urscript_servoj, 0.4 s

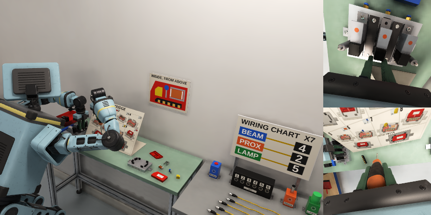R joints 148 71 -71 124 -63 102 -121, 380 -293 250, 26 21 -94, 6 -98 -20, 29. L joints 129 12 -88 93 97 -92 -8, 480 -10 60, 0 -1 -100, 100 1 0, 22. Torso joints 338. Base. Camera -694 -1318 979, 81 44 -40, 50 -86 6
servoj([2.5900, 1.2431, -1.2372, 2.1636, -1.0930, 1.7785, -2.1060]) # right
rq_move(188) # right
servoj([2.2460, 0.2056, -1.5442, 1.6264, 1.6914, -1.6086, -0.1386]) # left
rq_move(205) # left
set_torso([0.338])
set_base([0.000, 0.000, 0.0000])

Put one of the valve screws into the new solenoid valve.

servoj([2.5954, 1.2366, -1.2344, 2.1592, -1.0901, 1.7830, -2.1018]) # right
rq_move(255) # right
servoj([2.3152, 0.3574, -1.5021, 1.6736, 1.7617, -1.6776, -0.2299]) # left
set_torso([0.336])
set_base([0.000, 0.000, 0.0002])
